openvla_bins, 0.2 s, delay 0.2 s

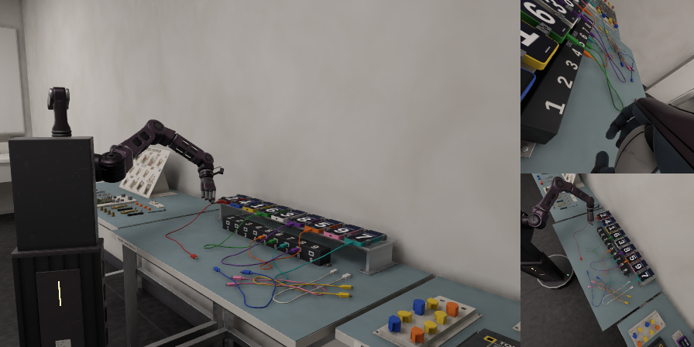R -215 133 1914, -2 99 16, 28 16 -95, 9, tips 15 24 90, 15 55 92, 5 36 62, -9 34 56, -18 33 50. Base. Camera 569, 1 -99 -17

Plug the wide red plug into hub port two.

123 140 84 127 173 133 25 128 128 128 128 128 128 128 128 128 128 128 128 128 128 128 128 128 128
